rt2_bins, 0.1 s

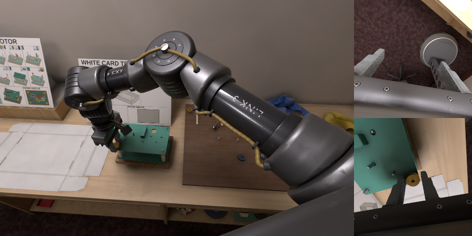R 525 95 114, 0 0 -100, -88 47 0, 32. L 295 459 312, 0 0 -100, 0 -100 0, 110. Base. Head -17 48. Camera 125 -22 654, 64 -19 -75, -29 -96 0

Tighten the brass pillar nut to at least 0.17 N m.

0 128 128 128 128 128 172 181 128 128 128 128 128 128 0 128 128 128 128 128
